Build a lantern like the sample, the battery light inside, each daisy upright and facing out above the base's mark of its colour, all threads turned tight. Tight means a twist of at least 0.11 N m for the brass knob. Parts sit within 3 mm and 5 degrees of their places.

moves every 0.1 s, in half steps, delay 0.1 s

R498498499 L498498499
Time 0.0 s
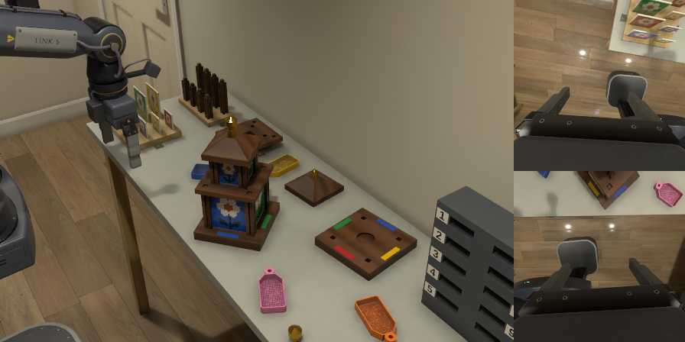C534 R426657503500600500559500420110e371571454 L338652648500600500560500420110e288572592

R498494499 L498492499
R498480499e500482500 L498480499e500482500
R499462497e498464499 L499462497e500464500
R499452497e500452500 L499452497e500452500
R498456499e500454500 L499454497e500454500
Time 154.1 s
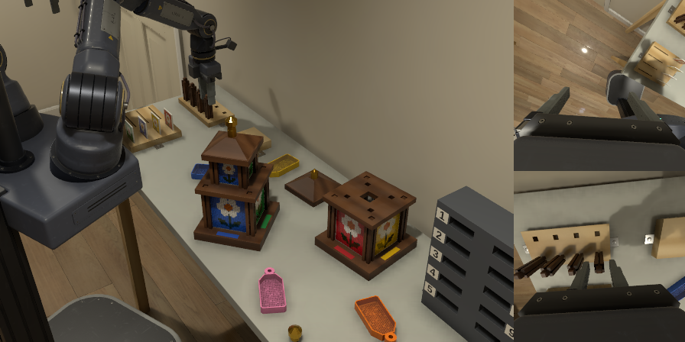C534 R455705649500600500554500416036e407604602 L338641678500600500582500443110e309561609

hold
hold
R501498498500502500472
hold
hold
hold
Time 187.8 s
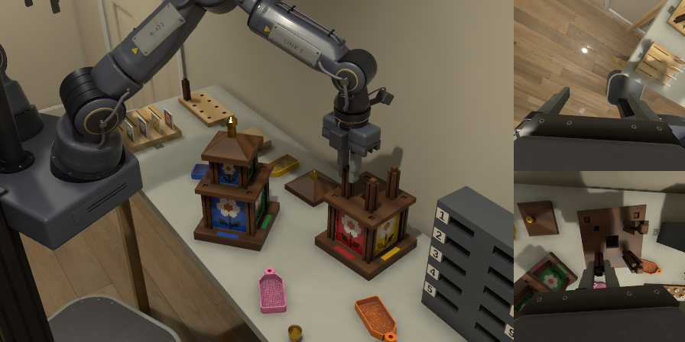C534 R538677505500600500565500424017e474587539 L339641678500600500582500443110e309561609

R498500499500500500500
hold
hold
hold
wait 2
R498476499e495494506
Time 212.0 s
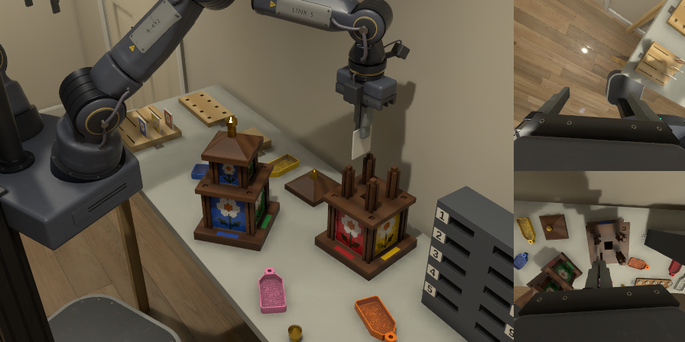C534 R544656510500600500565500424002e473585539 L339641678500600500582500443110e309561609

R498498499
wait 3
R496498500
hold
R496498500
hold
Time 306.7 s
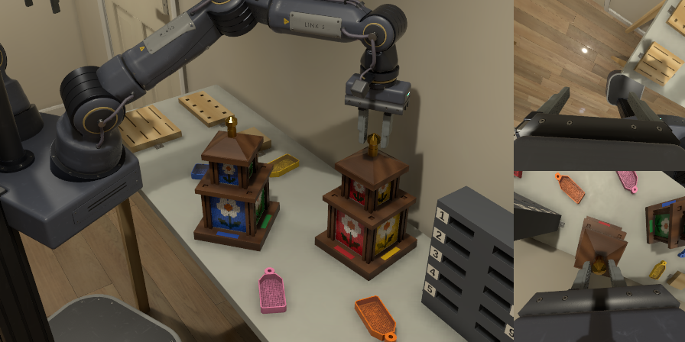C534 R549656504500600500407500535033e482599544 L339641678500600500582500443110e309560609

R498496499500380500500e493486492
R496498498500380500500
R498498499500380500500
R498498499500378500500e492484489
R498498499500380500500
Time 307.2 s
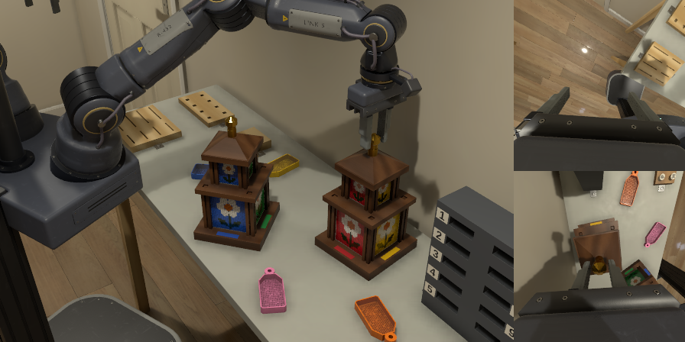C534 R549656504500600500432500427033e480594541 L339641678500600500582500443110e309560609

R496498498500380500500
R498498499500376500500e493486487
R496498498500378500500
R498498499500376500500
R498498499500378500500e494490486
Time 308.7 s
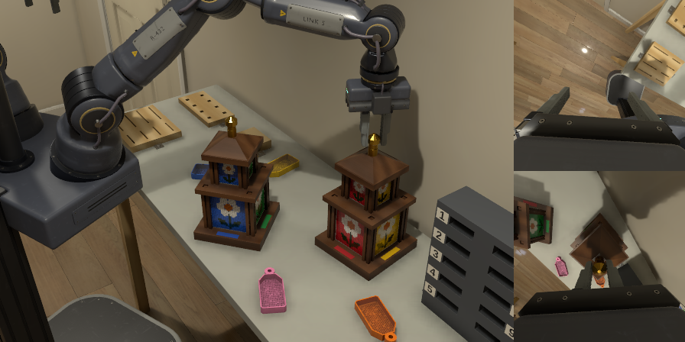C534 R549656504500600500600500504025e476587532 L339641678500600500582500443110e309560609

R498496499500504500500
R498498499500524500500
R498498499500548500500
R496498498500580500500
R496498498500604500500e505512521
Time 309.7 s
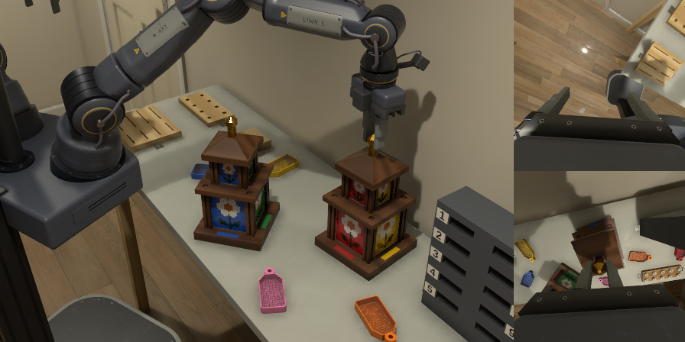C534 R549656504500600500525500403025e478591538 L339641678500600500582500443110e309560609

R497500501500622500500
R498500499500620500500e506516514
R496500498500620500500
R498500499500618500500e508520515
R498500499500616500500
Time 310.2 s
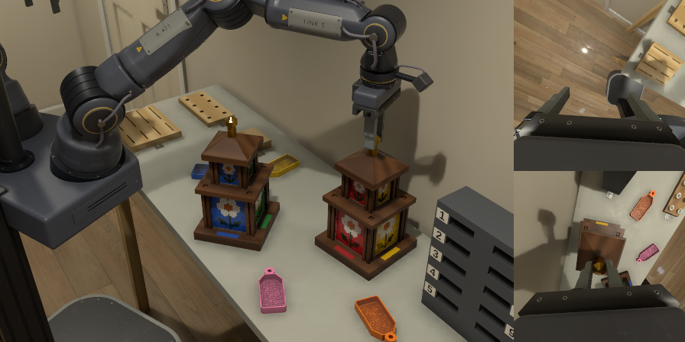C534 R549656504500600499428500431025e480595542 L339641678500600500582500443110e309560609

R498500499500598500500
R498500499500576500500
R496500498500562500500e504512509
R496500498500558500500
R498502499500558500500
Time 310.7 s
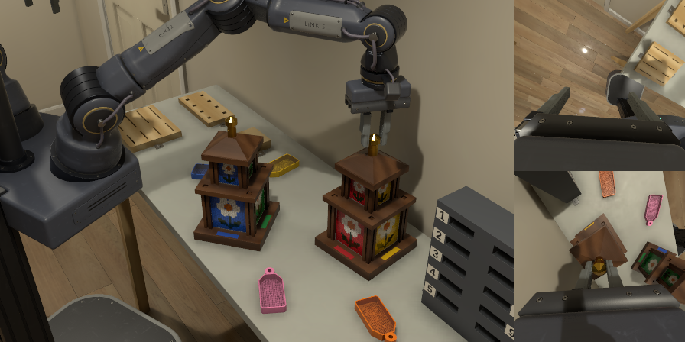C534 R549656504500600500401500488025e481597543 L339641678500600500582500443110e309560609

R498502499500558500500
R498502499500560500500
R498502499500556500500
R498502499500538500500
hold
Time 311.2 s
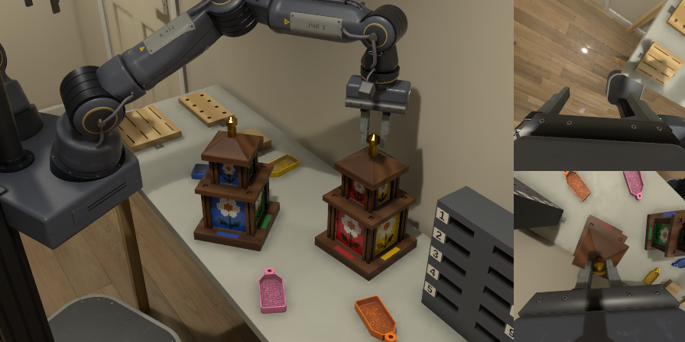C534 R549656504500600500408500538025e482599544 L339641678500600500582500443110e309560609

hold
hold
R496502498500504500500
R496502498500508500500e501508507
R498502499500510500500
R498502499500510500500
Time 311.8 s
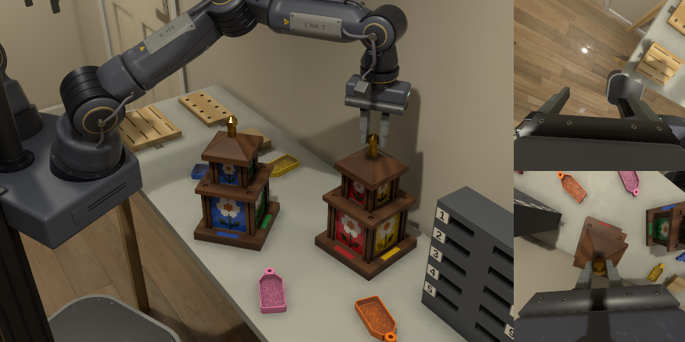C534 R549656504500600500409500542025e482600545 L339641678500600500582500443110e309560609

R498502499500508500500
hold
hold
R498498499
hold
hold
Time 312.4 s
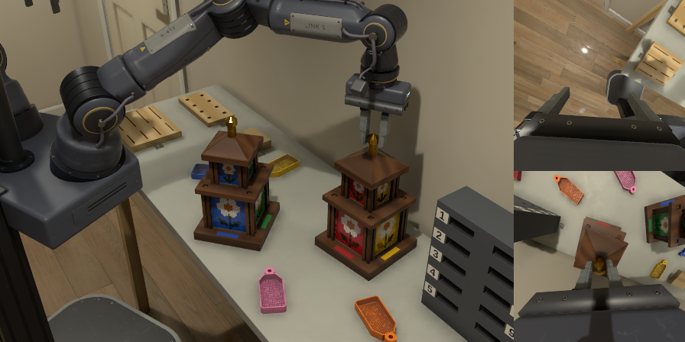C534 R549656504499600499412500547025e482600545 L339641678500600500582500443110e309560609

hold
R498498499500500500515
hold
hold
hold
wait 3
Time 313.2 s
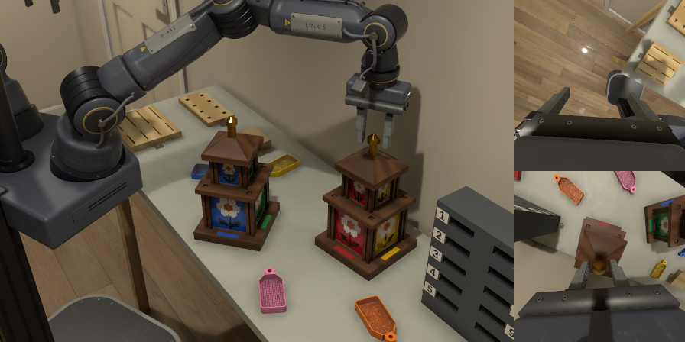C534 R549656504499600499412500547040e482600545 L339641678500600500582500443110e309560609

hold
R496478498
R495454497501500498520
R483426489
R467416481
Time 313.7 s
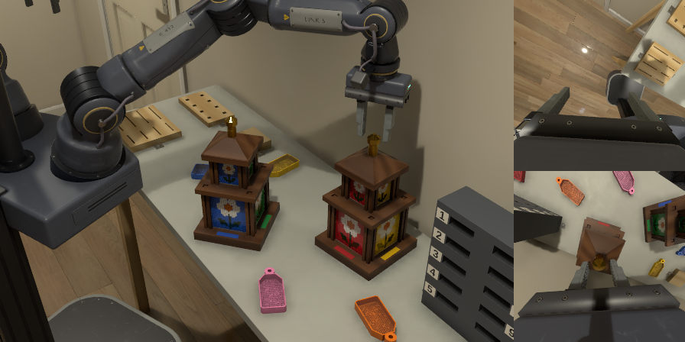C534 R548651504500600500412500547040e481598544 L339641678500600500582500443110e309560609

R438436463e469454504
R411466449e461454518
R399486443e459454522
R405492444
R424496456
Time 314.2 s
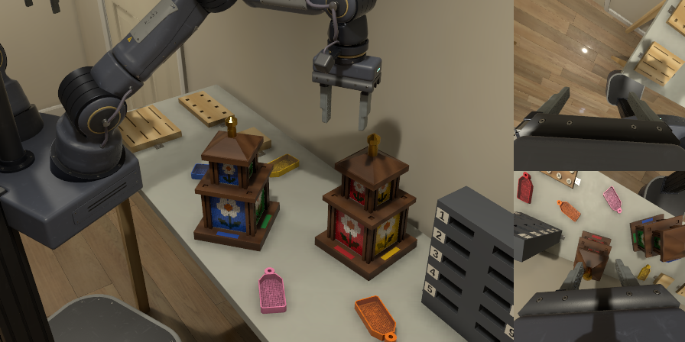C534 R528639492501600500412500547060e471584546 L339641678500600500582500443110e309560609

R448498471
R473498483
hold
hold
hold
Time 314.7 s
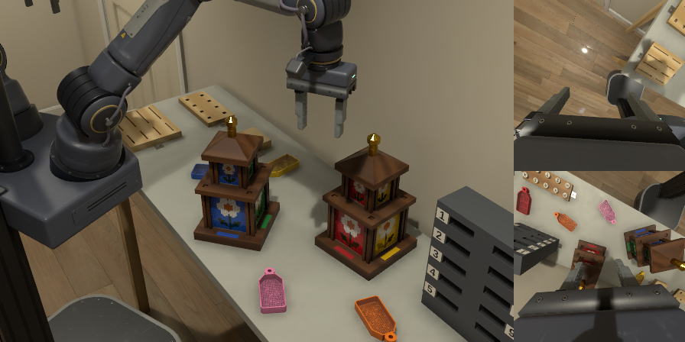C534 R521639488500600500412500547060e468581546 L339641678500600500582500443110e309560609

hold
hold
hold
hold
hold
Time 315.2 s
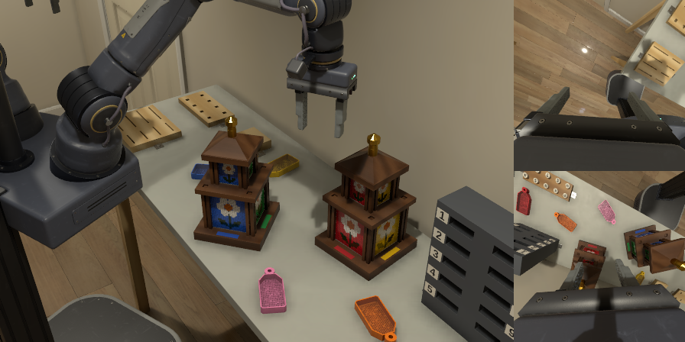C534 R521639488500600500412500547060e468581546 L339641678500600500582500443110e309560609

hold
hold
hold
hold
hold
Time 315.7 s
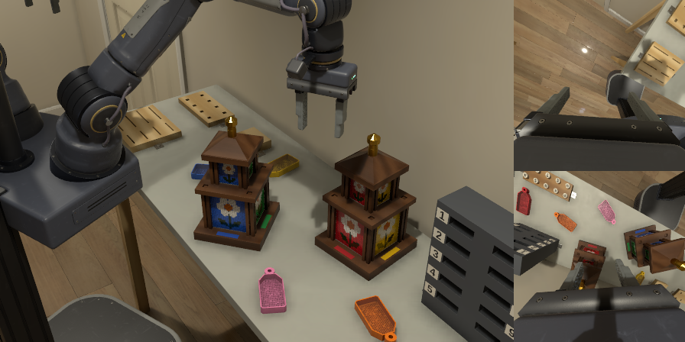C534 R521639488500600500412500547060e468581546 L339641678500600500582500443110e309560609

done
